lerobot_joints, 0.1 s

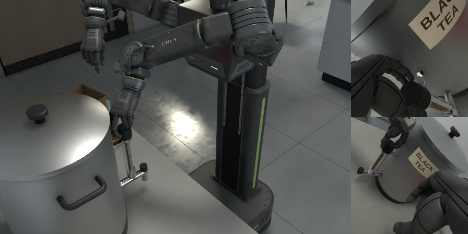R joints 121 51 -98 115 99 -62 25, 475 -110 343, 0 1 -100, 75 66 1, 22, tips 13 15 105, 13 63 105, 5 37 62, -8 34 56, -18 33 50. L joints 132 24 -130 104 85 -64 95, 558 115 267, -1 0 -100, -95 -32 1, 48, tips 12 -9 104, 20 -69 105, 5 -70 105, -8 -34 50, -19 -34 45. Torso joints 687. Base. Camera 957 815 875, -52 -62 -59, -74 67 -4
{"right_j1.pos": 120.6, "right_j2.pos": 51.0, "right_j3.pos": -97.7, "right_j4.pos": 115.0, "right_j5.pos": 98.9, "right_j6.pos": -62.2, "right_j7.pos": 25.5, "right_grip.pos": 28, "right_thumb_x.pos": 12.6, "right_thumb_y.pos": 15.2, "right_thumb_z.pos": 104.5, "right_index_x.pos": 12.7, "right_index_y.pos": 63.4, "right_index_z.pos": 105.5, "right_middle_x.pos": 5.2, "right_middle_y.pos": 36.6, "right_middle_z.pos": 62.1, "right_ring_x.pos": -8.5, "right_ring_y.pos": 33.9, "right_ring_z.pos": 55.6, "right_little_x.pos": -17.9, "right_little_y.pos": 32.9, "right_little_z.pos": 50.2, "left_j1.pos": 132.1, "left_j2.pos": 24.4, "left_j3.pos": -129.9, "left_j4.pos": 104.0, "left_j5.pos": 84.7, "left_j6.pos": -63.7, "left_j7.pos": 94.8, "left_grip.pos": 59, "left_thumb_x.pos": 12.1, "left_thumb_y.pos": -8.7, "left_thumb_z.pos": 104.1, "left_index_x.pos": 20.0, "left_index_y.pos": -69.0, "left_index_z.pos": 105.1, "left_middle_x.pos": 5.4, "left_middle_y.pos": -69.5, "left_middle_z.pos": 105.2, "left_ring_x.pos": -8.0, "left_ring_y.pos": -34.1, "left_ring_z.pos": 50.0, "left_little_x.pos": -18.6, "left_little_y.pos": -33.6, "left_little_z.pos": 45.5, "t1.pos": 687.5, "forward.pos": 0.0, "left.pos": 0.0, "turn_left.pos": 0.0}

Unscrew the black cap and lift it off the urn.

{"right_j1.pos": 120.6, "right_j2.pos": 51.1, "right_j3.pos": -97.7, "right_j4.pos": 115.0, "right_j5.pos": 98.8, "right_j6.pos": -62.2, "right_j7.pos": 25.5, "right_grip.pos": 27, "right_thumb_x.pos": 12.5, "right_thumb_y.pos": 15.4, "right_thumb_z.pos": 104.8, "right_index_x.pos": 12.2, "right_index_y.pos": 63.8, "right_index_z.pos": 105.5, "right_middle_x.pos": 5.2, "right_middle_y.pos": 36.6, "right_middle_z.pos": 62.3, "right_ring_x.pos": -8.5, "right_ring_y.pos": 33.8, "right_ring_z.pos": 55.6, "right_little_x.pos": -17.7, "right_little_y.pos": 32.9, "right_little_z.pos": 50.3, "left_j1.pos": 127.8, "left_j2.pos": 37.2, "left_j3.pos": -124.9, "left_j4.pos": 106.0, "left_j5.pos": 85.6, "left_j6.pos": -47.8, "left_j7.pos": 54.2, "left_grip.pos": 60, "left_thumb_x.pos": 12.6, "left_thumb_y.pos": -8.2, "left_thumb_z.pos": 103.9, "left_index_x.pos": 20.0, "left_index_y.pos": -69.1, "left_index_z.pos": 105.0, "left_middle_x.pos": 5.4, "left_middle_y.pos": -69.8, "left_middle_z.pos": 105.2, "left_ring_x.pos": -8.0, "left_ring_y.pos": -34.1, "left_ring_z.pos": 52.0, "left_little_x.pos": -17.6, "left_little_y.pos": -31.6, "left_little_z.pos": 48.5, "t1.pos": 687.7, "forward.pos": -0.1, "left.pos": 0.0, "turn_left.pos": 0.0}
